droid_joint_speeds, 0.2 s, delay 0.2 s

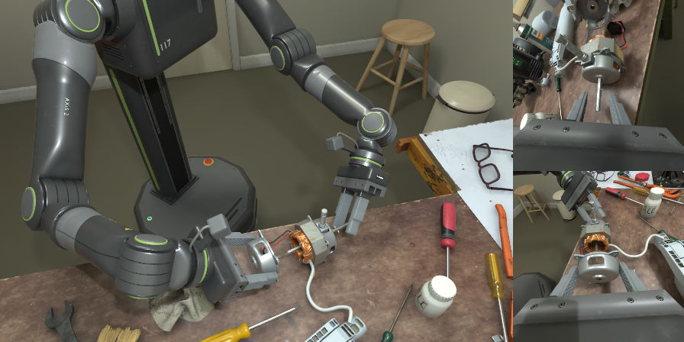R joints 25 45 82 -91 82 -57, 587 -346 84, 35 69 -63, 88 -47 -3, 72. L joints 64 -12 25 53 -62 53, 679 -172 38, 12 -80 -59, -67 37 -65, 39. Torso joints 611. Camera 769 -574 620, -41 54 -73, 83 56 -5

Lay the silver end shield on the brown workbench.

[0.02, 0.09, 0.22, -0.24, 0.27, -0.36, 0.43, -0.20, 0.01, 0.48, -0.18, -0.22, 0.23, 0.65, 0.000]
